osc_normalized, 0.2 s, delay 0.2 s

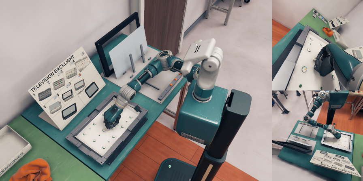R 461 87 29, 6 17 -98, 37 91 18, 0, tips 18 37 107, 19 52 108, 6 43 74, -9 40 66, -21 39 60. Base. Camera 29 692 1205, 27 -59 -76, -91 -42 -1

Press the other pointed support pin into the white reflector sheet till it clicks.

[-0.004, -0.003, -0.042, 0.000, 0.000, 0.000, 1.00, 0.003, 0.011, -0.003, 0.003, -0.010, -0.003, 0.001, -0.001, -0.020, -0.001, 0.001, -0.021, -0.001, 0.000, -0.020, 0.000, 0.000, 0.000]
